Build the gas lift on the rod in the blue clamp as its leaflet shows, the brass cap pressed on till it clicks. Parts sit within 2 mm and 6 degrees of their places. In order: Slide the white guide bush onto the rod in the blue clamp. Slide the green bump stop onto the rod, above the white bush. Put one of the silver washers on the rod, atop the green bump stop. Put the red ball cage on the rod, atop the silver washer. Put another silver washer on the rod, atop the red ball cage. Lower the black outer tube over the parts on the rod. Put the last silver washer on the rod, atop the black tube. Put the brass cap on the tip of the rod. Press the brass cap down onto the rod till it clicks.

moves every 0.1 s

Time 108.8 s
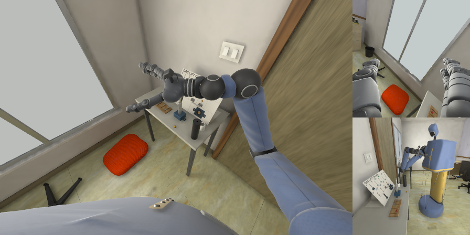C548 R464560341404514524518463591152t500408677i515590678m485590678e607636311

R498499499
B500503499
B500512498
B499524496
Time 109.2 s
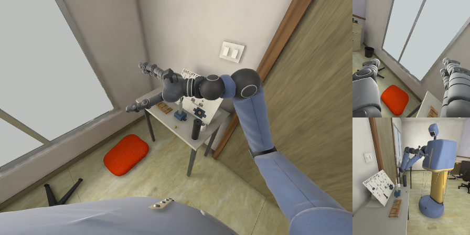C548 R463560341404514524518464591152t500408677i515590678m485590678e606637311

B498535494
B498544493
B498553491
B498558490
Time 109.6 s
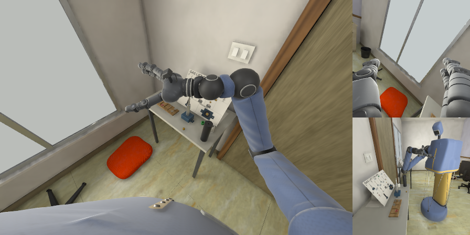C548 R463560341404514524518464591152t500408677i515590678m485590678e608636311

B498562490
B498564490
B498562489
B498558490
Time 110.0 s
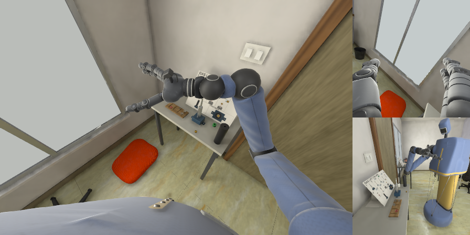C548 R464561341404514524518464591152t500408677i515590678m485590678e610636310

B499553491
B499545493
B498535494
B499524496
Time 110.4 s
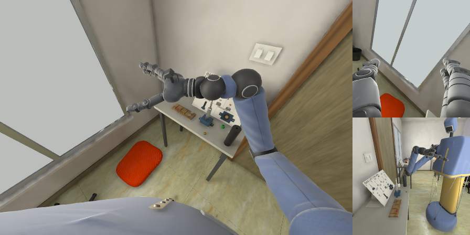C548 R465561340404514524518464591152t500408677i515590678m485590678e609637310

B500512498
R502499499
hold
hold
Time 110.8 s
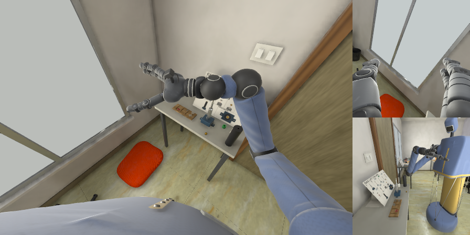C548 R465560341404514524518464591152t500408677i515590678m485590678e607637311

hold
hold
hold
hold
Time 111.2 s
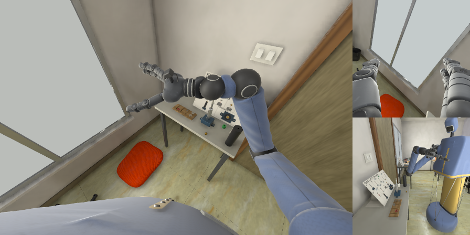C548 R464560341404514524518464591152t500408677i515590678m485590678e607637311

hold
hold
hold
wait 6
R499500499501500499500t500501500i500499500m500499500
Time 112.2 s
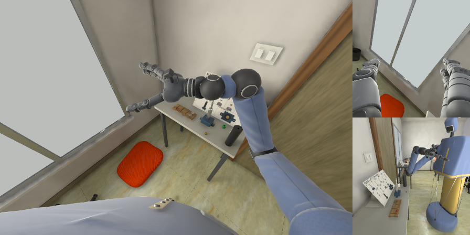C548 R464560341404514524518464591152t500408677i515590678m485590678e607637311

R503502500508498495500t500509500i500491500m500491500
R509505502517496490500t500512500i500488500m500488500
R516509503525494484500t500511499i500489499m500489499
R521512504531491479500t500508499i500490499m500490499
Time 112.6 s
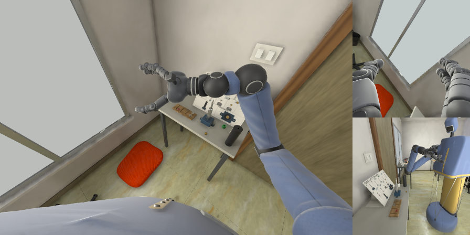C548 R469563341405522523506441580136t500420677i515578678m485578678e614630313

R524513505535488477500t500507500i500489500m500489500
R525513506535486476500t500506500i500488500m500488500
R526513506534484476500t500506500i500488500m500488500e527463506
R527512506534481477500t500507500i500488500m500488500
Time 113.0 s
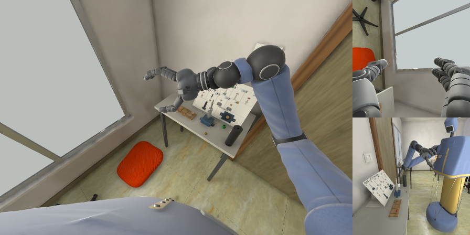C548 R481570344412542522467413536114t500428677i515564678m485564678e627613316

R528512506533479477500t500508500i500488500m500488500
R530512507532477476500t500508500i500488500m500488500
R530512507530475477500t500509500i500488499m500488499
R531513507529473478500t500509500i500495500m500495500e524462497
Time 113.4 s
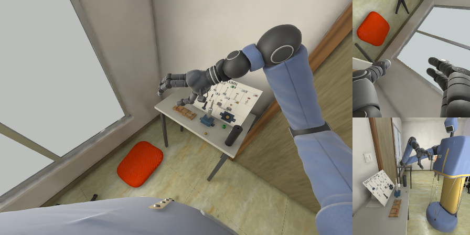C548 R494577347423561519437427476090t500437677i515550678m485550678e637597316

R533513508528472478500t500510500i500496499m500496499e531454492
R534512508527470478500t500510500i500498499m500498499e532447490
R535511509525469479500t500510498e530447488
R535512509522468480500t500504500i500494499m500494499e525449488
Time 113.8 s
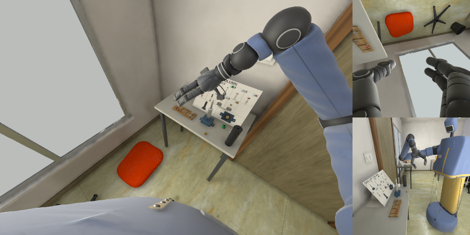C548 R508582351435574516440463429076t500448677i515546677m485546677e650575313

R536512510519468481500t500503499i500499500m500499500e522450487
R537512510518467482500i500501500m500501500e521450485
R538513509517466482500e518452485
R539513509515466483500e515456485
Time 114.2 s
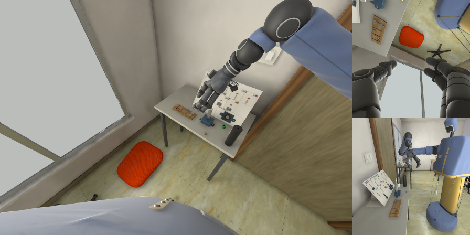C548 R526589355451586511479501402070t500452676i515545677m485545677e659554307

R541514511513466484500e513458484
R543516511511466484500e511462485
R543516510509466485500e508458485
R542518510508468486500e505453484
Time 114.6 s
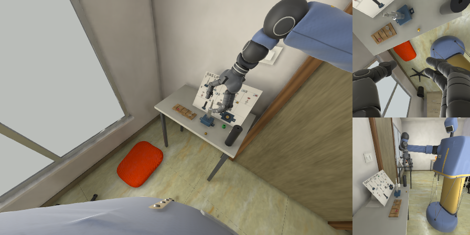C548 R547597361469595506540519410070t500453675i515546676m485546676e663535300

R543519510506470487500e504451483
R543521508504472488500e500453485
R542523508503474490500e497455486
R541525507503476491500e495458487
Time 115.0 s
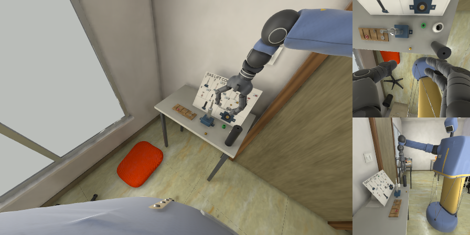C548 R565606365482598503574515434070t500453675i515546676m485546676e663514293

R540527506502478492500e495472492
R538529505501480493500e499493497
R535533504500483494500
R533536503500486494500
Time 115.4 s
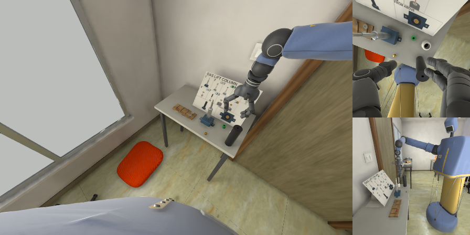C548 R585622368493600501594507465070t500453675i515546676m485546676e663508291

R529538502500488495500
R525541501501490496500
R520542499501493497500e505521503
R514541499500496498500e503521505
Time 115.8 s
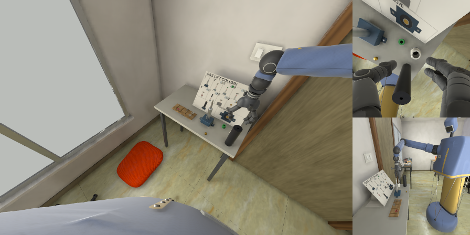C548 R597638369498600500598502479070t500453675i515546676m485546676e664516293

R507535499500497499500e502521506
R502526499e503522504
R500514499501500499500e504519501
hold
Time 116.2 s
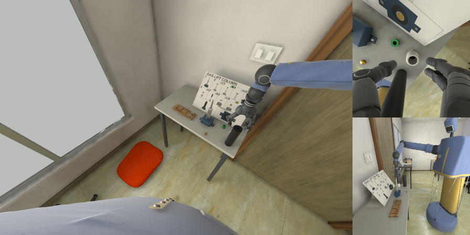C548 R600653369500600499599500483070t500453675i515546676m485546676e665524294

R499499499
hold
hold
hold
hold
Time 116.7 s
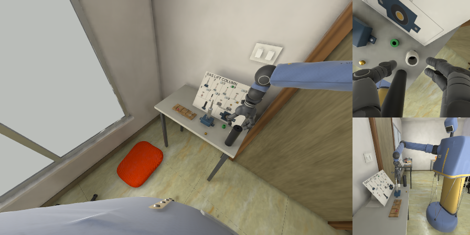C548 R600653369500600500598500483070t500453675i515546676m485546676e665525294

R497497499
hold
hold
hold
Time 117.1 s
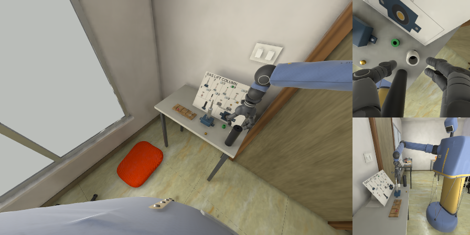C548 R600653369500600500598500483070t500453675i515546676m485546676e665525295

R501507498t500505493i500495493m500495493
R503516497
R502521497t500505493i500495493m500495493
R501522498t500504494i500499498m500499498
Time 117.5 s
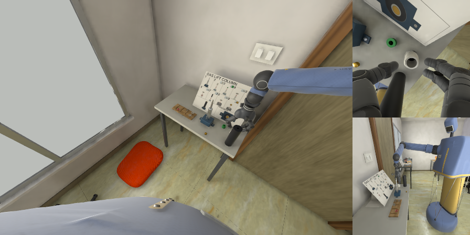C548 R601661368500600499598500483059t500458668i515540669m485540669e666528295

R499522499t500505500i500497500m500497500
R498522499t500499501i500498496m500498496
R499519500t500501499i500500499m500500499
R499515499t500505499i500495499m500495499
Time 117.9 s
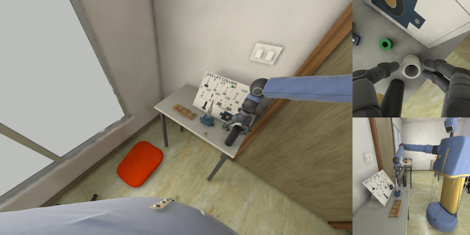C548 R601670368500600499598500483054t500461666i515538667m485538667e665535297

R499508499t500499498i500500498m500500498
Rt500501500i500499499m500499499
Rt500504498i500496498m500496498
Rt500499499i500501500m500501500
Rt500499496i500499494m500499494
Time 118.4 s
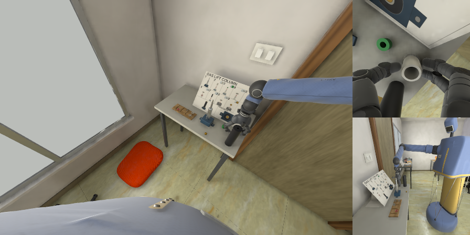C548 R601672368500600500598500483047t500465665i515534666m485534666e665536297

Rt500507494i500492494m500492494
Ri500491496m500491496
Rt500508497i500491499m500491499
Rt500493503i500500499m500499500
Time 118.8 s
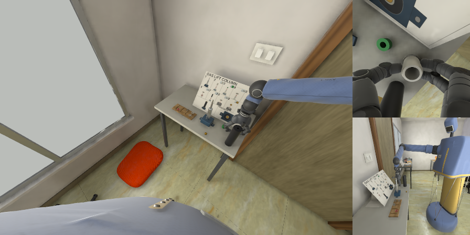C548 R601672368500600500598500483036t500469659i515528661m485528661e665536297

Rt500496502i500498499m500498499
Rt500502500i500496498m500497498
Rt500508495i500492497m500493497
hold
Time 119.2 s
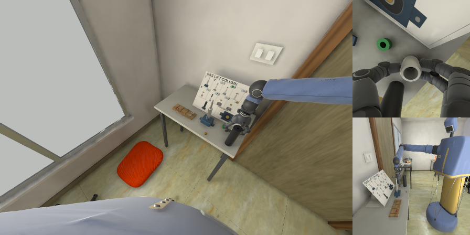C548 R601672368500600500598500483036t500467661i515526659m485525659e665536297

Rt500509495i500490498m500491498
R499497499
R499488499
R498478500e501488497
